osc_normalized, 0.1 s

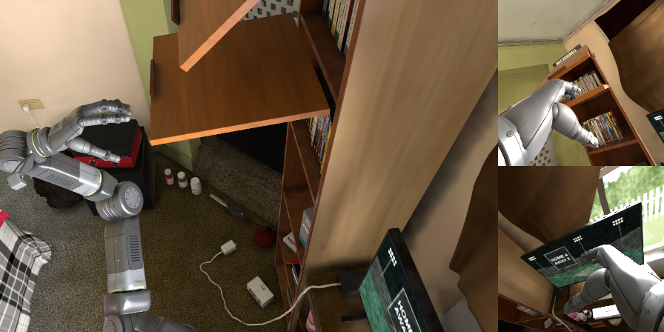R 393 -190 441, 60 66 -45, 75 -66 2, 96, tips 15 -12 123, 21 106 124, 4 106 125, -13 107 122, -28 104 102. L 255 432 665, 84 -36 -39, -41 4 -91, 96, tips 15 12 123, 21 -105 124, 4 -106 126, -13 -107 122, -28 -104 102. Camera 225 -195 1253, 30 56 -77, 88 -48 -1

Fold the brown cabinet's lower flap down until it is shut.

[0.000, 0.000, 0.000, 0.000, 0.000, 0.000, -1.00, 0.000, 0.000, 0.000, 0.000, 0.000, 0.000, 0.000, 0.000, 0.000, 0.000, 0.000, 0.000, 0.000, 0.000, 0.000, 0.043, -0.037, 0.040, 0.053, 0.022, -0.004, -1.00, 0.000, 0.000, 0.000, 0.000, 0.000, 0.000, 0.000, 0.000, 0.000, 0.000, 0.000, 0.000, 0.000, 0.000, 0.000]
